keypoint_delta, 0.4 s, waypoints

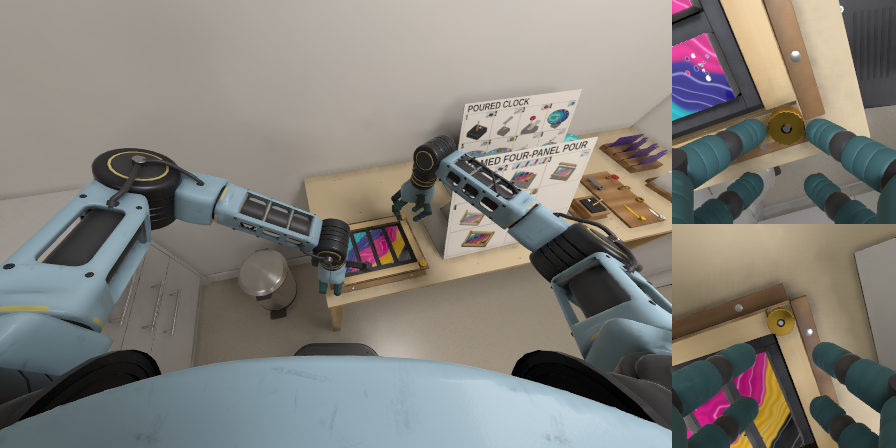R 217 557 396, 0 100 0, 99 0 -11, 32, tips 19 -24 131, 19 24 131, -19 24 131, -19 -24 131. L -9 604 205, 0 100 0, -14 0 -99, 22, tips 19 20 130, 19 -18 130, -19 -21 130, -19 21 130. Base. Head 0 57. Camera 647, 0 84 54, 100 0 0

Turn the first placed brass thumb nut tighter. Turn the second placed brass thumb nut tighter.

R532480410507500463497500538t500500500i500500500m500500500r500500500 L500480505499500489498500509t499504501i500494501m500495501r500505501 B500500500 E501500
